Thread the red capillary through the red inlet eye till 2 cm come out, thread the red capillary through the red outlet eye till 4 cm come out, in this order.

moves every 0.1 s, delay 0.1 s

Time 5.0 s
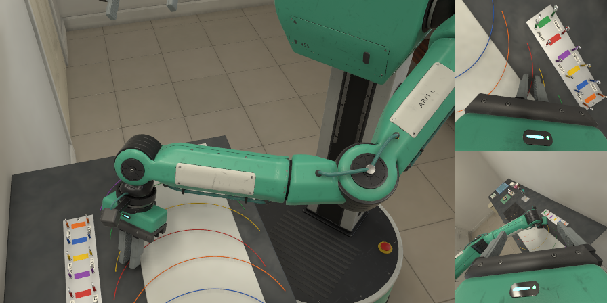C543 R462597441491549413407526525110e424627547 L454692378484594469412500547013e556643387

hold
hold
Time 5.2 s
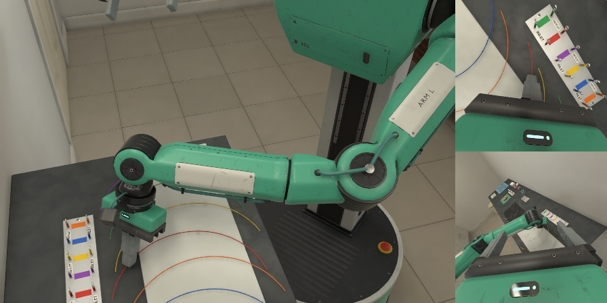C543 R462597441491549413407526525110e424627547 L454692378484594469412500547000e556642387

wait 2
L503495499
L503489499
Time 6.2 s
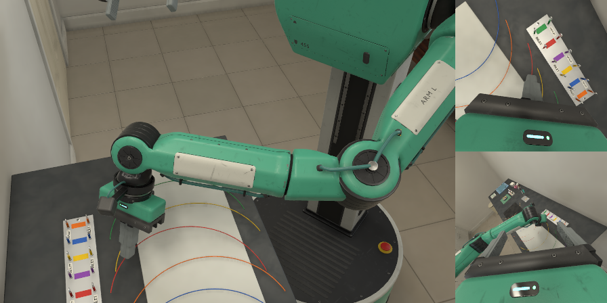C543 R462597441491549413407526525110e424627547 L454685378484594469412500547000e555639385

hold
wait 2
L503486505
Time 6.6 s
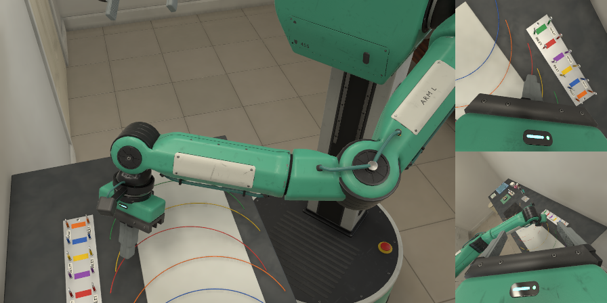C543 R462597441491549413407526525110e424627547 L454685378484594469412500547000e555639385

L505472510500501501500
L506458513500503501500
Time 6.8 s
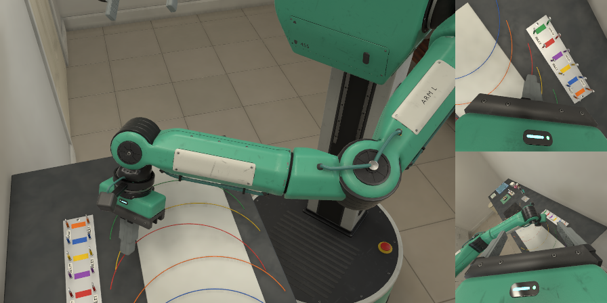C543 R462597441491549413407526525110e424627547 L454681379484594469412500547000e555639385

L506451513500504500500
L505446510500507500500
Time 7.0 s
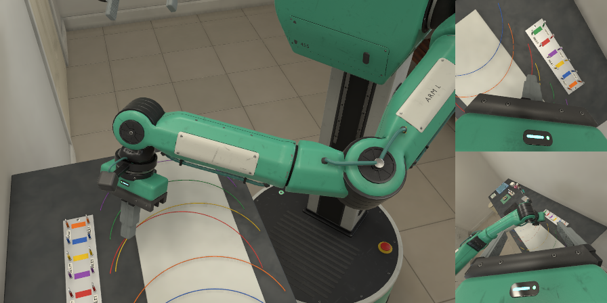C543 R462597441491549413407526525110e424627547 L455672382482594470413500550000e556636383

L504446506500511500500e498478493
L502446499500514501500
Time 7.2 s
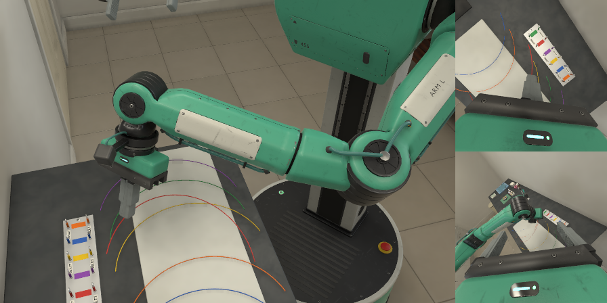C543 R462597441491549413407526525110e424627547 L456660384480593471417500555000e556631381

L501448492499515501500
L500449483499516501500
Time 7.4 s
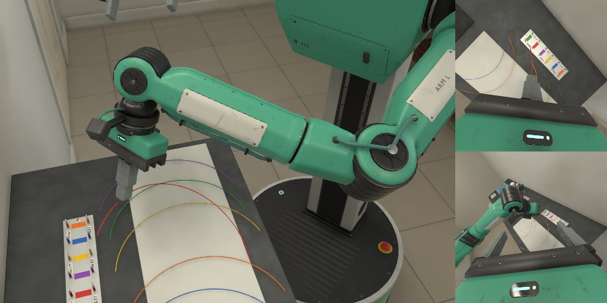C543 R462597441491549413407526525110e424627547 L456652384477593472421499562000e556626379

L499454477500517501500
L498463471500518501500
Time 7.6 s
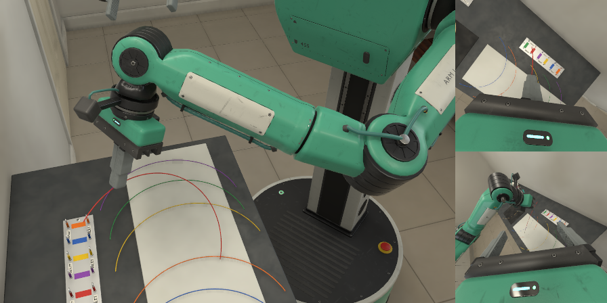C543 R462597441491549413407526525110e424627547 L456638379472593475432499573000e557620377

L498471466500519501500
L498480462499519501500
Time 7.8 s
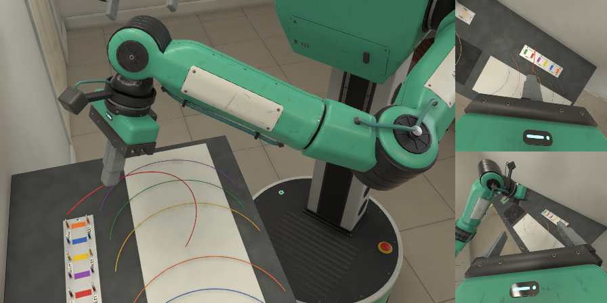C543 R462597441491549413407526525110e424627547 L455631372469593479443499582000e558614374

L498487458499519501500
L498497455499519501500
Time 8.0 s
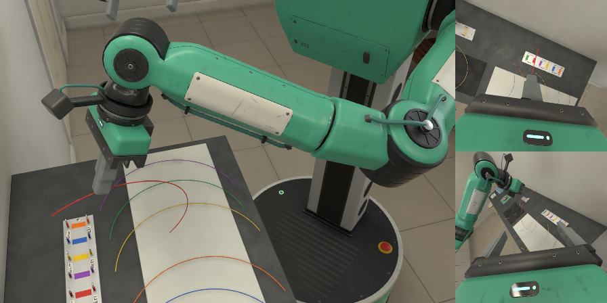C543 R462597441491549413407526525110e424627547 L454628366466592483452499588000e560611373

L499505455499518502500
L500513458499518502500
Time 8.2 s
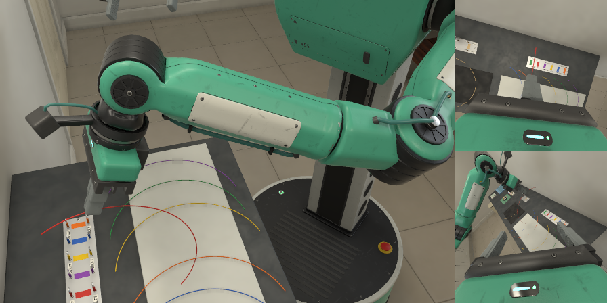C543 R462597441491549413407526525110e424627547 L453627354463592488468499595000e561608372

L501520463499519502500
L504528480499518501500
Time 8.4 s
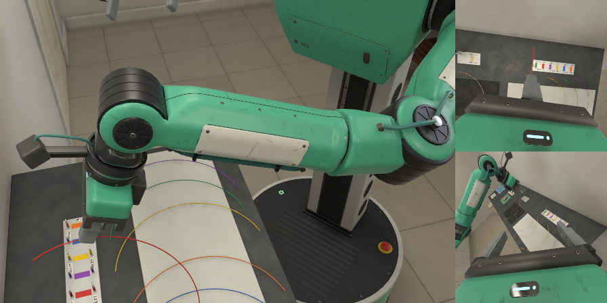C543 R462597441491549413407526525110e424627548 L453630347461592492479499598000e561608372

L508536498499516501500e506524498
L510538517500514501500e513534497
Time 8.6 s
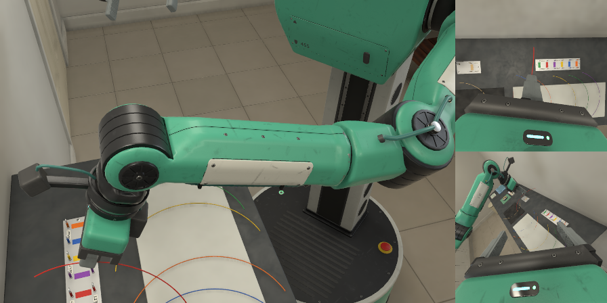C543 R462597441491549413407526525110e424627548 L454638341459591498495500600000e561610372

L513538531500511501500
L513536538500508501500
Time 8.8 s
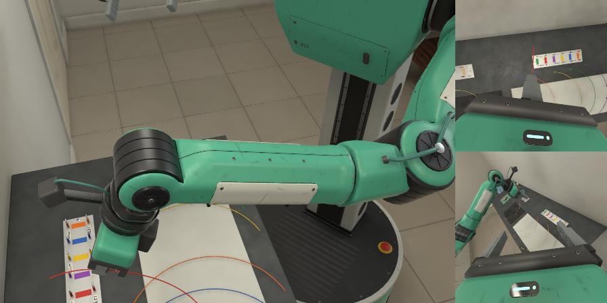C543 R462597441491549413407526525110e424627547 L456646346459591502505500600000e564617370

L513538538500504500500
L512542534
